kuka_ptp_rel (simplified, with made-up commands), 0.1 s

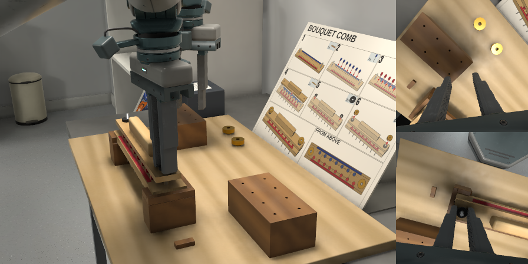R joints 126 45 -121 126 -72 73 65, 478 -230 123, 0 0 -100, -12 99 0, 20. L joints 122 12 -126 90 -55 66 -68, 623 45 124, -1 0 -100, 79 -62 -1, 42. Torso joints 622. Camera 273 -921 441, 33 88 -35, 93 -37 -3

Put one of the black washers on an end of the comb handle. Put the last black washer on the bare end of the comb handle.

R: PTP_REL {A1 0.09, A2 0.02, A3 0.04, A4 -0.01, A5 0.10, A6 0.07, A7 -0.04}
R: GRIP(0.0)
L: PTP_REL {A1 -2.25, A2 -0.25, A3 0.02, A4 -4.48, A5 -0.41, A6 1.23, A7 5.55}
SET_torso({t1 -0.8})
